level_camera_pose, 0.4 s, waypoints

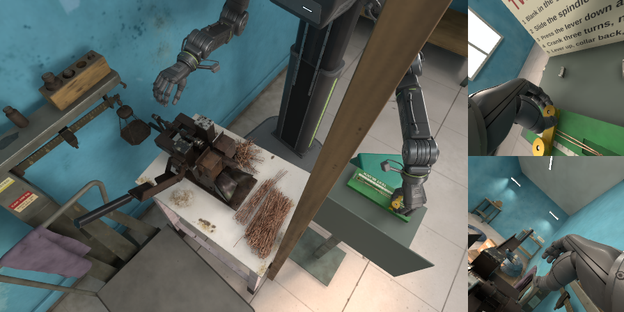R -201 640 556, -35 75 -57, -39 -67 -64, 35, tips 12 15 105, 18 63 106, 3 63 105, -10 64 102, -23 65 92. L 487 846 307, -2 100 9, -19 -9 98, 18, tips 14 -22 104, 20 -52 105, 5 -52 105, -9 -35 47, -19 -35 43. Base. Camera 925, -2 87 50, 100 2 0
R450660389465575443461433436035t500500500i500500500m500500500r500500500l500500500 L622711327498600509481491598018t500500500i500500500m500500500r500500500l500500500 B500500500

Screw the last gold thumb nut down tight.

R450660389465574443461433437036t500499500i500501500 L622711327502600509524491597003t499474490i498516494m499512494
